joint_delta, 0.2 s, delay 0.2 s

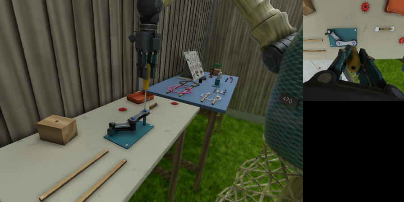R joints 150 31 30 120 -50 -56 98, 620 -186 241, 0 0 -100, -76 -65 0, 24. Torso joints 594. Camera 609 415 369, -2 -93 -38, -100 0 6

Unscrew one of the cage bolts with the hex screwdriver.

R536438436501576556782491
